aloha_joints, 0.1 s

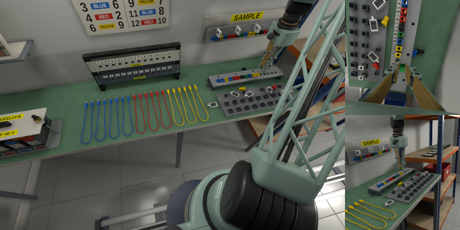R joints 38 46 92 -3 41 -127, 690 -532 944, -1 -3 -100, 100 1 -1, 20. Torso joints 163. Base. Camera 48 195 1579, 53 -12 -84, -22 -98 0
[0.667, 0.809, 1.614, -0.046, 0.710, -2.208, 0.12, 0.163, 0.000, 0.000, 0.000]

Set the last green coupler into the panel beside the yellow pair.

[0.726, 0.851, 1.518, 0.143, 0.875, -2.400, 0.07, 0.163, 0.000, 0.000, 0.000]
